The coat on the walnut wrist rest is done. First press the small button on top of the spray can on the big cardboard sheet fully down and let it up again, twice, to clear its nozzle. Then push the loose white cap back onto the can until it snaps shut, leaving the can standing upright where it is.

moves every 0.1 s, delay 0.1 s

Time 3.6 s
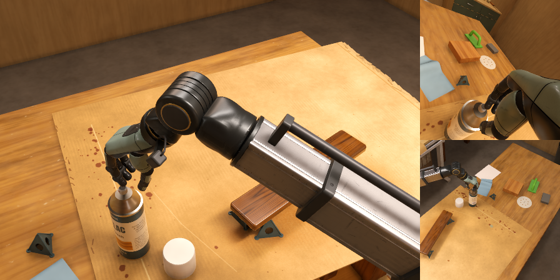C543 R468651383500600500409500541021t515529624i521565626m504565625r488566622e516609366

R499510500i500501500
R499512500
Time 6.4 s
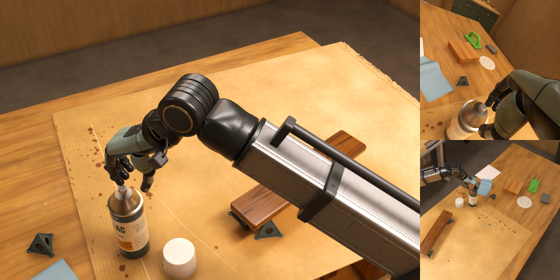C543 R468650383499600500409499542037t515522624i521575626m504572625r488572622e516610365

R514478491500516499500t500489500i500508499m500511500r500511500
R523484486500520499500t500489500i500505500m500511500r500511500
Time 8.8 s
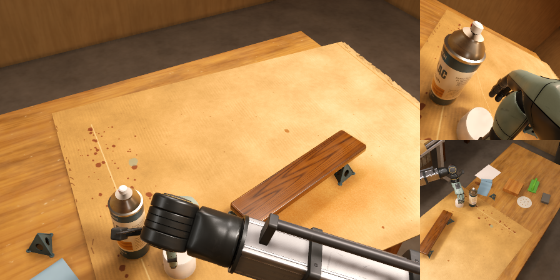C543 R486685373500600500504500600076t515501624i521593625m504593625r487594622e513638340

R500539499t500505500i500495500m500495500r500496500
R500524499t500505500i500495500m500495500r500496500
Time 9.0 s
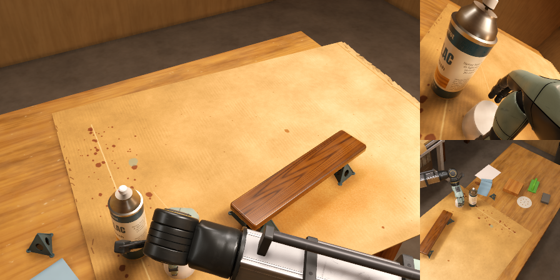C543 R486693373500600500504500600071t515504624i521590625m504590625r487592622e513645340

Rt500505500i500495500m500495500r500496500
R500502500t500505500i500495500m500495500r500496500
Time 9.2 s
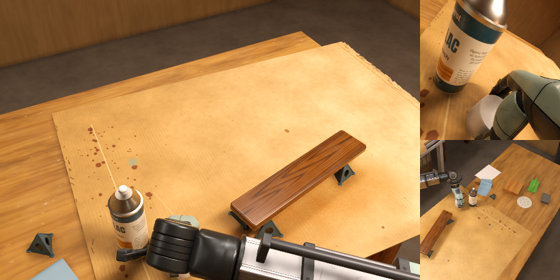C543 R486695373500600500504500600064t515507624i521587625m504587625r488589622e513647340

Rt500505500i500495500m500495500r500496500
Rt499500500i500495500m500499500r500495500
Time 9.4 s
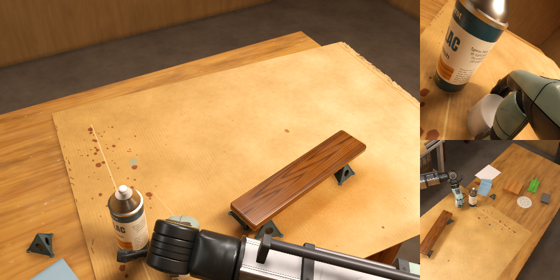C543 R487695373500600500504500600061t515509624i521585625m504585626r488587622e513647340

Rt500501500i500499500r500495500
Rt501519499i500491500m500495499r500494500
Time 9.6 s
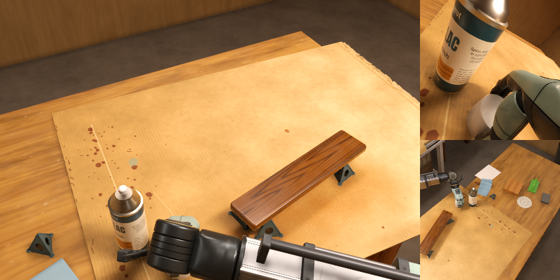C543 R487695373500600500504500600061t515508624i521583625m504585626r488584622e513647340

Rt503537493i500482498m500489498
Rt504548486i499474495m500485497
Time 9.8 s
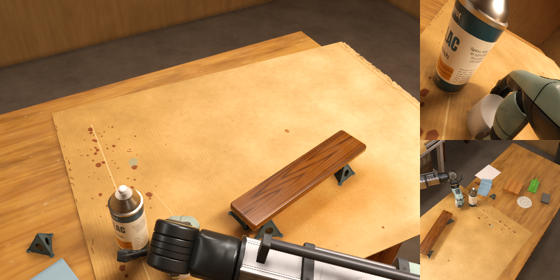C543 R487695373500600500504500600058t515511625i521583626m504585625r488581622e513647340

Rt504545486i499473495
Rt504546485i499470494m501482496r500497500
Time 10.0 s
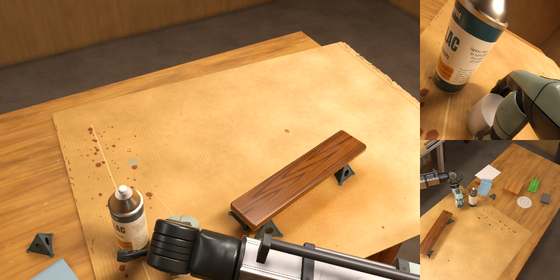C543 R487695373500600500504500600056t516513624i521583626m503585625r488580622e513647340

Rm501481496
Rt503545485r500493499
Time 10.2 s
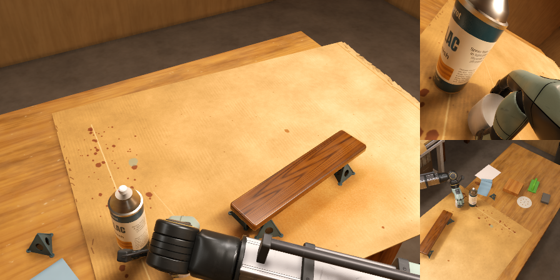C543 R487695373500600500504500600056t516513625i521583626m504585625r487579622e513647340

R500498499
R500491499500496500500
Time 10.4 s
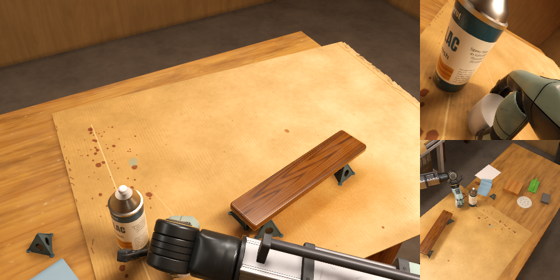C543 R487695373500600500504500600056t516513625i522583626m503584625r487578622e513647340

R500482499500492500500
R500470500500487500500t503546484m501482496r501494499
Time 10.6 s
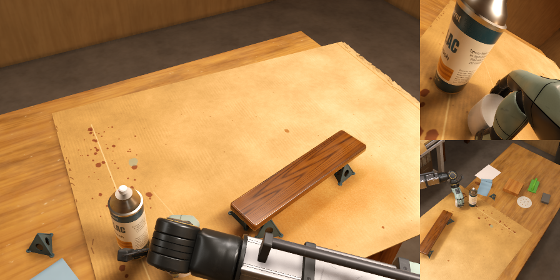C543 R487694373500600500501500600056t516513625i522583626m503584625r487577622e514646340

R499461500500483500500
R499455500500480500500
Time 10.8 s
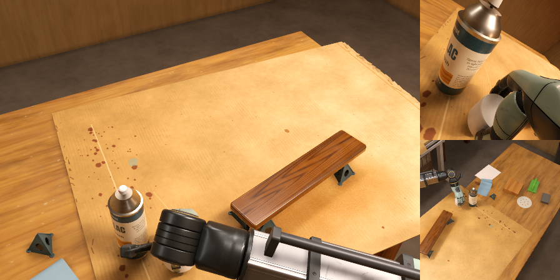C543 R487688373500600500493500600056t516513625i522583626m504584625r487577622e516643340

R500453500500479500500
R500453500500479501500
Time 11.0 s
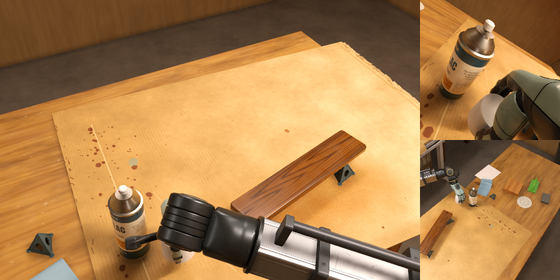C543 R486680373500600500480501598056t516513624i522583626m504584625r487577622e518636341

R500452500500479501500
R500453500500479500500
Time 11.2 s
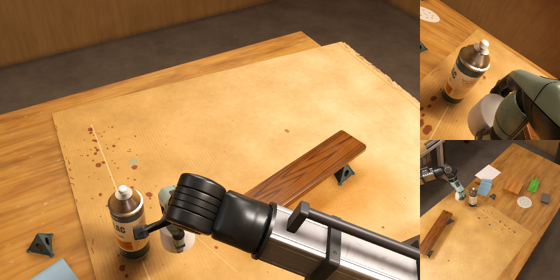C543 R487671373500600500467500595056t516513624i522583626m504584625r487577622e521629342

R499453500501479500500
R498453500500480500500
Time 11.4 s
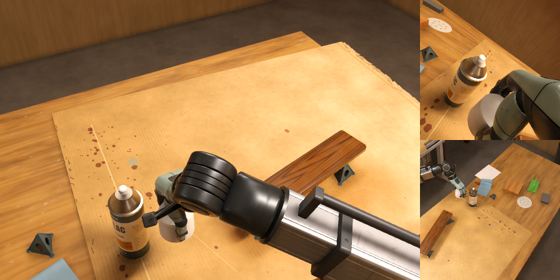C543 R487663373500600500455500589056t516513624i522583626m504584625r487577622e524622343

R496454501500480500500
R488457504500479500500
